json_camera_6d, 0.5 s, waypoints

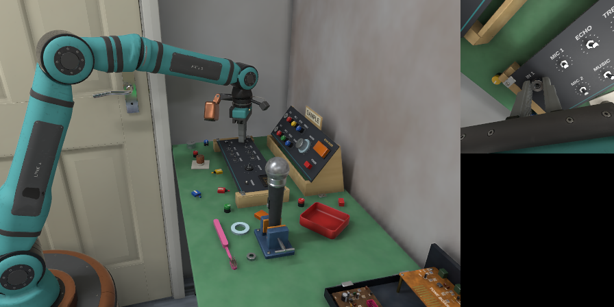R 44 -58 1294, 1 90 43, -25 42 -87, 19. Camera 571, -1 -90 -44
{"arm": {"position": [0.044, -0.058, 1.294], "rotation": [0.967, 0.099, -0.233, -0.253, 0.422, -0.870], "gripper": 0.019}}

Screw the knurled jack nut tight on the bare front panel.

{"arm": {"position": [0.044, -0.059, 1.295], "rotation": [0.097, 0.431, -0.897, -0.995, 0.055, -0.081], "gripper": 0.000}}
